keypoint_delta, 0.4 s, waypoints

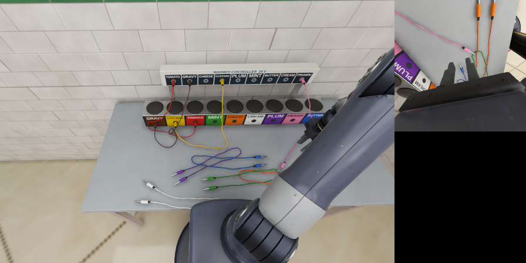R 443 644 379, -16 99 -1, 5 0 -100, 28. Base. Head 0 55. Camera 1572, 0 82 57, 100 0 0

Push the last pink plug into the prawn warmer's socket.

R467577490484500476530500490 B500500500
